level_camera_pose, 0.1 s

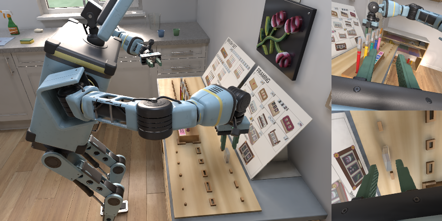R 225 624 692, 0 100 1, -100 0 -8, 33. L -63 492 1183, 33 -4 -94, -94 0 -33, 36. Base. Camera 1559, -1 55 83, 100 2 0
R556656423500600501400500492033 L484623546533496406406500467036 B500500500

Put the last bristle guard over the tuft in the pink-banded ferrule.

R556657423500600501400500492033
